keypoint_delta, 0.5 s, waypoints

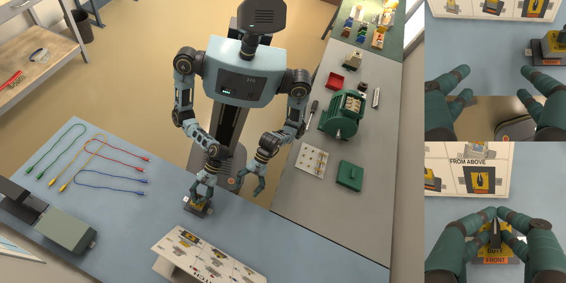R 42 1010 333, -32 66 -68, -90 0 43, 0, tips 19 -4 131, 19 9 131, -19 13 131, -19 -13 131. L 248 978 379, -29 74 -61, -90 0 44, 64, tips 19 40 131, 19 -40 131, -19 -40 131, -19 39 131. Base. Camera 1119, 9 85 52, 99 -10 0

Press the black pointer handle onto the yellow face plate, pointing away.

R500516500505501499497501503t500503499i500495499m500495499r500505499 L500501501504498496496498500t500500500i500499500m500500500 B500500500
